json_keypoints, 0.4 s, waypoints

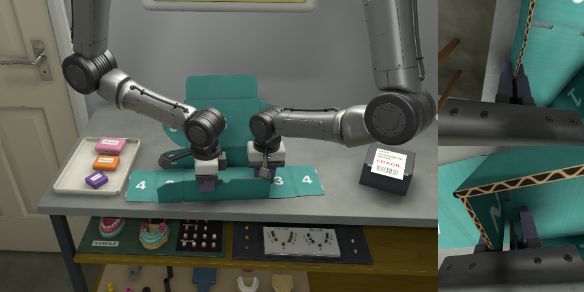R 83 -97 15, 3 0 -100, -10 100 0, 26. L -11 52 55, 2 0 -100, 99 11 2, 3. Base. Camera -780 -22 704, 82 5 -57, 5 -100 0
{"right": {"points": [80.0, -97.5, 135.2, 85.7, -120.2, 15.2, 81.2, -74.0, 15.3]}, "left": {"points": [-12.5, 51.7, 174.9, 0.7, 53.2, 55.1, -21.7, 50.8, 54.7]}, "base": [0.0, 0.0, 0.000]}

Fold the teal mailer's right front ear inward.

{"right": {"points": [80.7, -96.5, 135.0, 86.6, -119.2, 15.1, 82.1, -73.0, 15.1]}, "left": {"points": [-11.4, 54.1, 174.9, 0.6, 54.2, 55.1, -19.5, 52.1, 54.8]}, "base": [0.0, 0.2, 0.000]}
